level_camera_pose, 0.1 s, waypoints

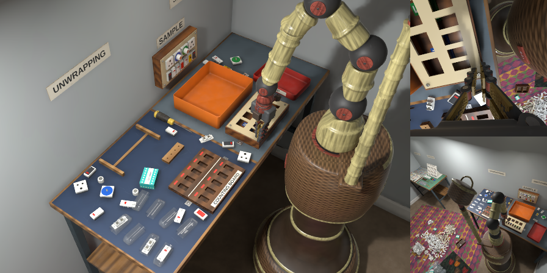R 227 1411 1260, -1 100 0, 71 0 -71, 7. Base. Camera 1474, 0 75 66, 100 0 0
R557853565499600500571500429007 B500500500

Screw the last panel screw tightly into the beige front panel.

R557853564500600500513500401000
